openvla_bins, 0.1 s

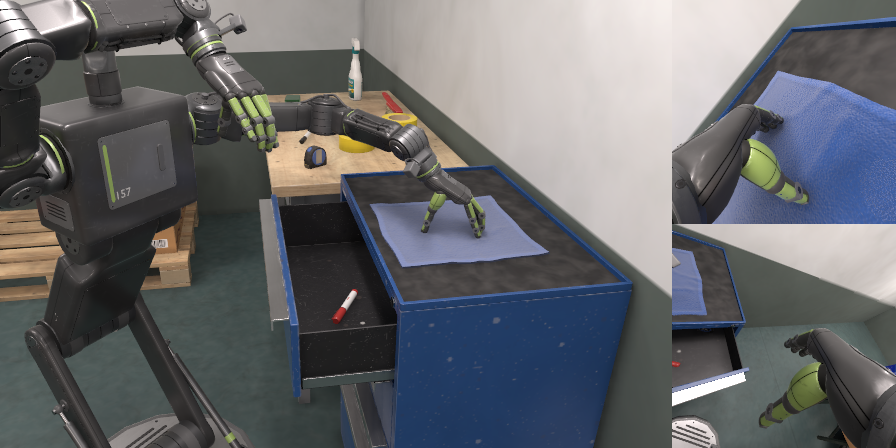R -154 -151 1011, 0 90 43, 81 25 -53, 96, tips 15 -12 123, 21 106 124, 4 106 125, -13 107 122, -28 104 102. L 261 14 1331, 3 91 41, -97 -7 21, 96, tips 15 13 123, 21 -106 124, 4 -107 125, -13 -107 122, -28 -104 102. Camera 1560, 0 -90 -43

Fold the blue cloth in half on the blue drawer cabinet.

128 128 128 128 128 128 255 128 128 128 128 128 128 128 128 128 128 128 128 128 128 128 128 129 126 128 128 128 255 128 128 128 128 128 128 128 128 128 128 128 128 128 128 128
